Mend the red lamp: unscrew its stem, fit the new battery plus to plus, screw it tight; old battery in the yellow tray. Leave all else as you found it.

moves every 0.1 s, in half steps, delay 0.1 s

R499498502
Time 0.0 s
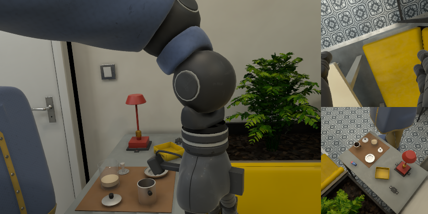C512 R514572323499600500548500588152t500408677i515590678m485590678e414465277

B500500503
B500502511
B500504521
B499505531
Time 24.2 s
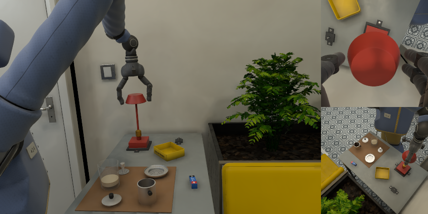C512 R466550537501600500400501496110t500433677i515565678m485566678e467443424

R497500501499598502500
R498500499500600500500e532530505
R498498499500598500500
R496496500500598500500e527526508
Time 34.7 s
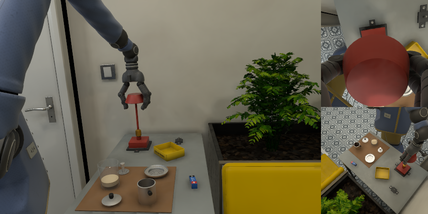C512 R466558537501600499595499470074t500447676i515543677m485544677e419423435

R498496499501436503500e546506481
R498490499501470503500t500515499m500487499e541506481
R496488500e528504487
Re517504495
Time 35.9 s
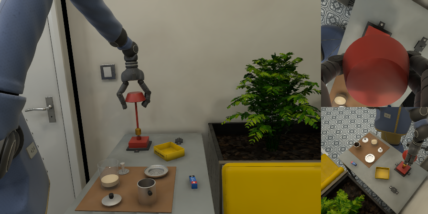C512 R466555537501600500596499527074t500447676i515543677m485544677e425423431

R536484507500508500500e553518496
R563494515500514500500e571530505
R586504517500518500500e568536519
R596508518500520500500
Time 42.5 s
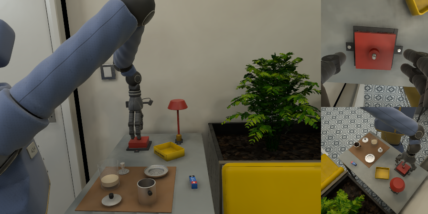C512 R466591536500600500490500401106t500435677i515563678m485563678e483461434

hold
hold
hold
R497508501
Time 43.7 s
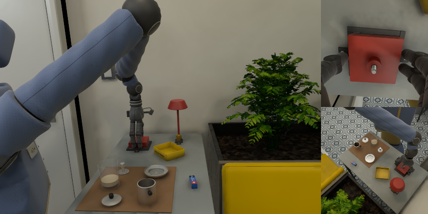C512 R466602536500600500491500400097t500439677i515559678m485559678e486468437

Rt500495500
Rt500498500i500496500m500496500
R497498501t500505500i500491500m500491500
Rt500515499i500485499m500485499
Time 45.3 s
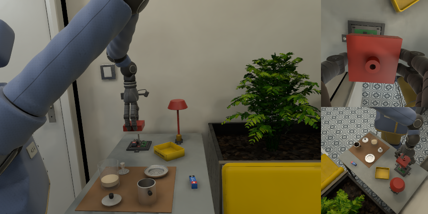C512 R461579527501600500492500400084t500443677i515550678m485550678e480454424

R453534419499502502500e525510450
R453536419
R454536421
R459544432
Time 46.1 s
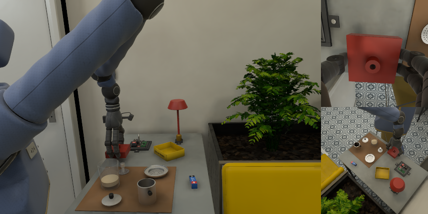C512 R446598499501600501490501401084t500443677i515550678m485550678e489460410

R497530501t500513499i500489499m500489499
R498512499t500506500i500495500m500495500
R498502499500498500500t500499500i500501500m500501500
Rt500499500i500502500m500502500
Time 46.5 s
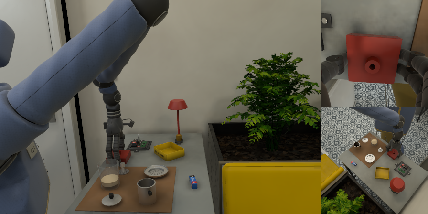C512 R446605498500600501490501400085t500442677i515550678m485550678e492464414

R497500501t500498500i500503500m500504500
Rt500497500i500504500m500504500
Rt500491500i500512500m500511500
Rt500493500i500510500
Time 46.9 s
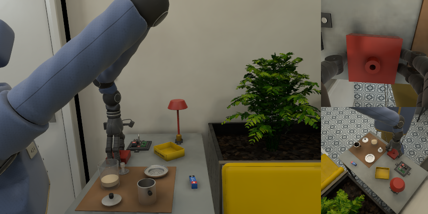C512 R446605498500600501491501400092t500439677i515554678m485555678e492464414

Rt500497500
Rt500501500
R497492501
R497476501
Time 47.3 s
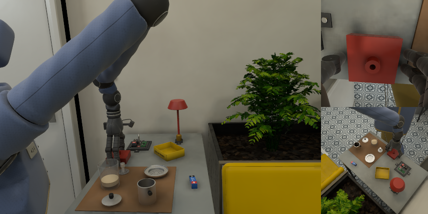C512 R446605498500600501491501400106t500434677i515563678m485563678e492464414

R497460501
R497442501
R503440516t500508500i500494500m500494500e477468481
R514454543t500513500i500488500m500488500
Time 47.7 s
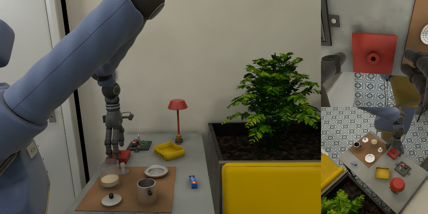C512 R446597498500600501491501400105t500435677i515563678m485563678e490460409

R523474570m500488500
R531488590t500507500i500495500m500495500
R534492598i500495500m500495500
R533490600t500492500i500499500m500499500e482508572
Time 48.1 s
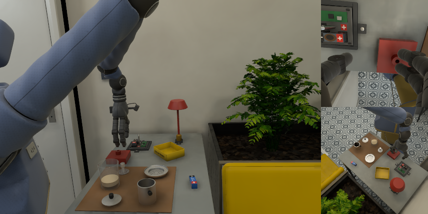C512 R452591515500600500491500400082t500448677i515552678m485552678e486458417

R533494595501502498500t500501500i500492500m500492500e480508571
R529504583t500501500i500499500m500499500e487516565
R521516563t500510499i500496499m500496499
R510526536t500501500i500501500m500501500
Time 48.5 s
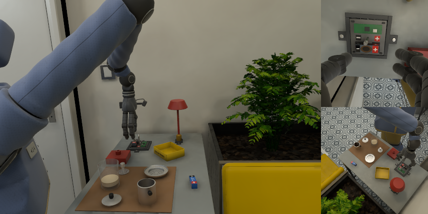C512 R459591534500600500490500401078t500447677i515548678m485548678e482460432

R503526514t500501500
R499514502501500498500
hold
hold
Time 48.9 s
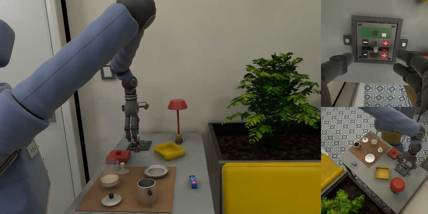C512 R461595537500600500490500401076t500449677i515548678m485548678e483463437

R497498501
R497504501
R497516501500498500500
R497528501
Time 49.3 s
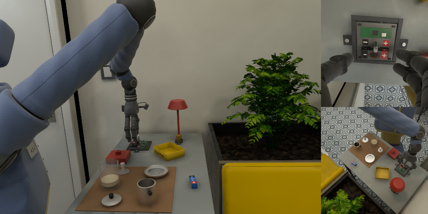C512 R460596537500600500490500401076t500449677i515548678m485548678e483464437

R497530501
R497524501t500507500i500493500m500493500
R498512499500498500500t500512500i500488500m500488500
Rt500512500i500488500m500488500
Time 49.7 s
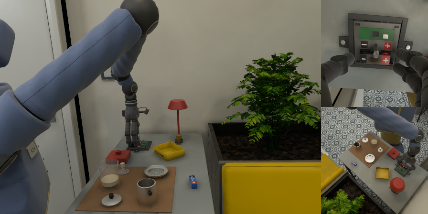C512 R460602537500600500491500400074t500451677i515547678m485547678e485467439

R497498501t500506499i500496499m500496499
Rt500501500i500498500m500498500
Rt500506499i500495499m500495499
Rt500513497i500489498m500489498
Rt500520495i500484497m500484497
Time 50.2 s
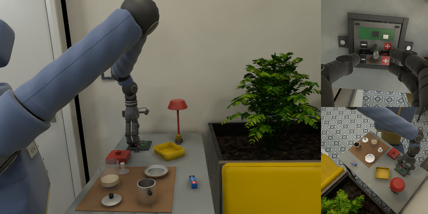C512 R460602537500600500492500400053t500461676i515537678m485537678e485467440

Rt500518496i500486497m500486497
R497496501498500499500t500516496m500487497
R499496504491500501500t500513497i500490498m500490498
R498494506485500501500t500511497i500491498m500491498
R497494508483500500500t500509498i500492499m500492499
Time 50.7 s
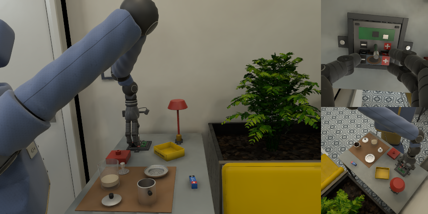C512 R460602537500600499492499400049t500463676i515536678m485535678e484467441

R498494506487500501500i500493499m500493499
R499492504t500509499
R498488499t500508499
R497480497505500498500
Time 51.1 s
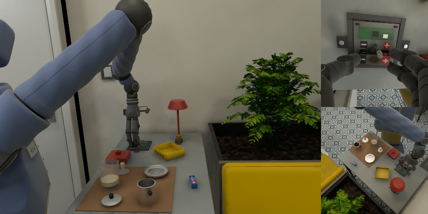C512 R460601538499599488492488401050t500463676i515536678m485536678e480467448

R496480499507500498500t500507498i500494499m500494499e501488479
R498488499m500495499
Rt500506499i500495499
Rt500507499
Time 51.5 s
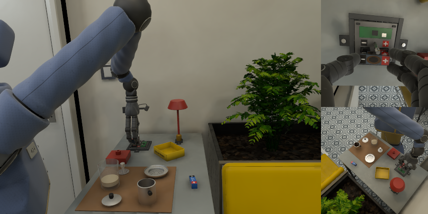C512 R460598538499600491492491401051t500462677i515536678m485536678e479464445

R497498501i500494499m500494499
R497490501
R498476499
R498452499
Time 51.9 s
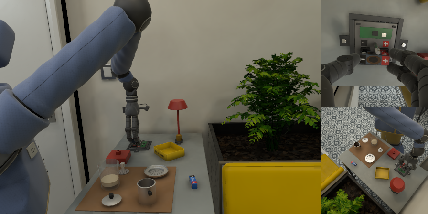C512 R460598538499600491492491401051t500462677i515536678m485536678e479464445

R498422499
R510410491
R538424471503500499500
R563448455504500500500t500506499i500495499m500495499e509474431
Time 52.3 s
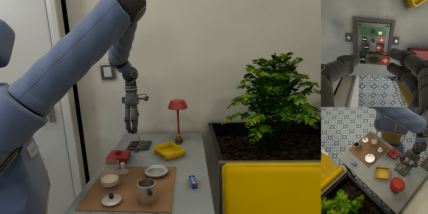C512 R461583537499600491492491401051t500462677i515536678m485536678e475457439

R580474444504500500500e521486427
R588494441504500500500e531500428
R589504439504500500500e535508430
R587508438504502500500e534512431
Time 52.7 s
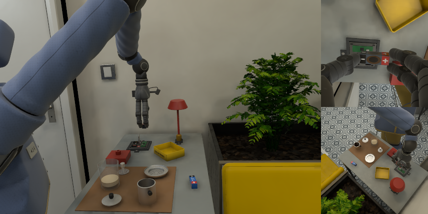C512 R478576526500600496492496400051t500462677i515536678m485536678e479453422

R587514438e532516435
R580528444503500497500e533522446
R563554457503500497500e539534463
R543566471503500499500e539538482
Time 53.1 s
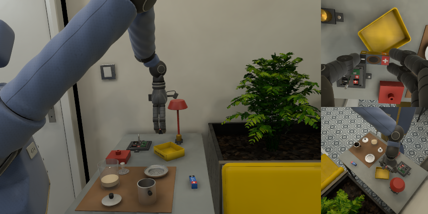C512 R498581513499600499491499400051t500462677i515536678m485536678e487456408

R520556486
R503536497
R496514500
R496502500
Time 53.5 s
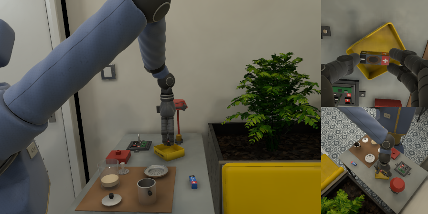C512 R504592508499600500491500400051t500462677i515536678m485536678e493463405

hold
hold
R497508501501504498500
R494522500501506498500
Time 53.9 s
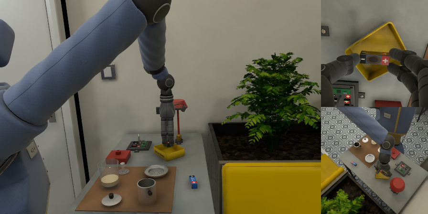C512 R504594508500600500491500400051t500462677i515536678m485536678e493463405

R494534500
R497538501
R497532501
R496520500t500505499i500497499m500497499
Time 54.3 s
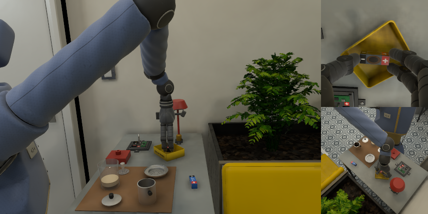C512 R504601508501600500489500401051t500462677i515536678m485536678e496467407

R497508501500500500500t500502500i500499500m500499500
Rt500499500i500501500m500501500
Rt500498500i500502500m500502500
Rt500497500i500503500m500503500
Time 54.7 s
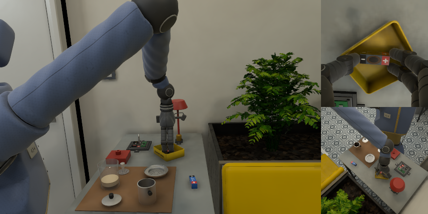C512 R504604508500600500489500401052t500462677i515537678m485537678e497469407

Ri500502500
hold
hold
R496488499
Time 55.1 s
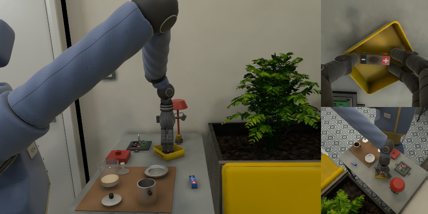C512 R504604508500600500489500401057t500459677i515539678m485539678e497469407

R496474499
R497458501e483478494
R499444502i500501500m500501500
R501448485500498500500t500491500i500509500m500509500
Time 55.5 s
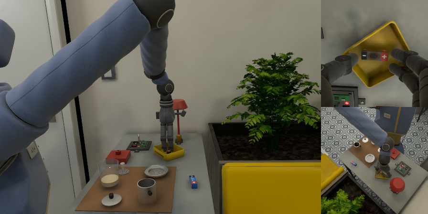C512 R504597508500600500489500401057t500459677i515539678m485539678e495466406

R508468460500496500500
R517488436498496499500
R524496417498494499500
R524498406500494500500i500502500e501496417
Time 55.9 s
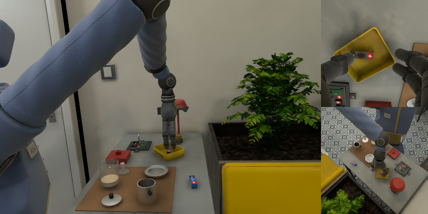C512 R507592498501600500491500400074t500450677i515547678m485547678e493462397

R523500404500494500500i500501500m500501500e498498414
R525500405498494499500e504510414
R526500405497494501500e518534404
R526500405497494501500e515534403
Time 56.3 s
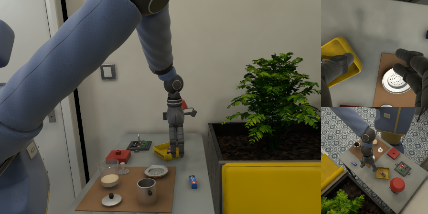C512 R513592476501600501496501400075t500450677i515548678m485548678e493462377

R525502405498492499500e513542402
R524498406498492499500e509544401
R525500405498494499500e497532409
R524502413498496499500e488520423
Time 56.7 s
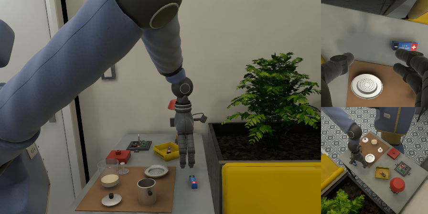C512 R518593458500600501501501400075t500450677i515548678m485548678e495470354

R519504426498496499500e489516438
R512512449498496499500e496516460
R505522474
R500518494
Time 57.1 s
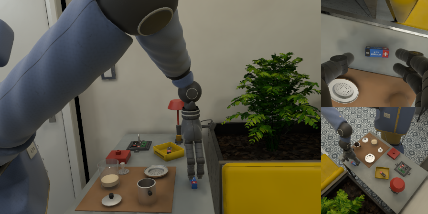C512 R523595440500600501505501400075t500450677i515548678m485548678e493474340

R498506499
R497498501
hold
hold
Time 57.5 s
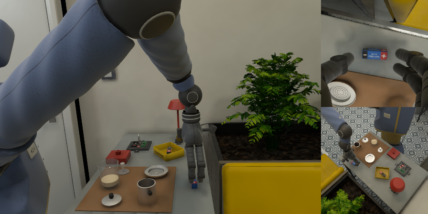C512 R523597440500600500505500400075t500450677i515548678m485548678e493475339

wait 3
R499496502
hold
hold
R496500500
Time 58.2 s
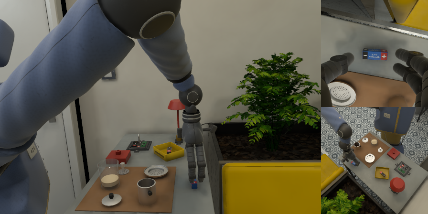C512 R523597440500600500505500400075t500450677i515548678m485548678e493475340

R496512500
R495526502e520534497
R495534502e529552491
R497532501t500504500i500496500m500496500e524544494
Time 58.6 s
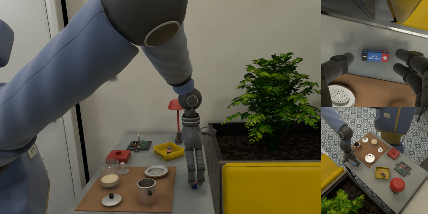C512 R523600440500600500505500400075t500450677i515548678m485548678e495478340

R498516499t500512500i500488500m500488500
R497500501500498500500t500512500i500488500m500488500
Rt500512500i500488500m500488500
R497498501t500504499i500497499m500497499
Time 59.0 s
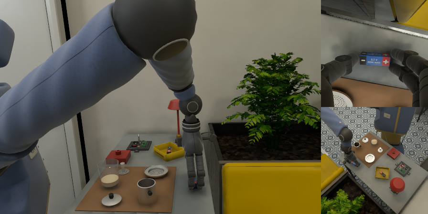C512 R523605440500600500506500400055t500461677i515538678m485538678e498483339

R497498501t500506498i500496499m500495499
Rt500510497i500494498m500493498
R497494501i500494499
R497482501i500493499m500491498
